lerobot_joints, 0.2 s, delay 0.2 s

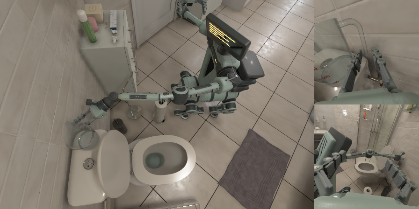R joints 74 59 -12 125 -45 58 1, 319 -83 1039, 8 99 -7, 100 -8 -4, 116. L joints 100 20 -118 27 46 -39 -105, 950 438 795, 82 53 -24, 54 -84 0, 30. Torso joints 47. Camera 575 661 1518, -6 -41 -91, -100 7 3
{"right_j1.pos": 74.1, "right_j2.pos": 58.7, "right_j3.pos": -12.2, "right_j4.pos": 125.3, "right_j5.pos": -44.6, "right_j6.pos": 58.0, "right_j7.pos": 0.6, "right_grip.pos": 100, "left_j1.pos": 100.3, "left_j2.pos": 19.8, "left_j3.pos": -117.5, "left_j4.pos": 26.8, "left_j5.pos": 46.2, "left_j6.pos": -38.6, "left_j7.pos": -105.1, "left_grip.pos": 26, "t1.pos": 47.0}

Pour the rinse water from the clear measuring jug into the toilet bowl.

{"right_j1.pos": 74.0, "right_j2.pos": 58.7, "right_j3.pos": -12.1, "right_j4.pos": 125.3, "right_j5.pos": -44.6, "right_j6.pos": 58.0, "right_j7.pos": 0.6, "right_grip.pos": 100, "left_j1.pos": 100.4, "left_j2.pos": 19.8, "left_j3.pos": -117.5, "left_j4.pos": 26.8, "left_j5.pos": 46.3, "left_j6.pos": -38.7, "left_j7.pos": -105.3, "left_grip.pos": 0, "t1.pos": 47.0}
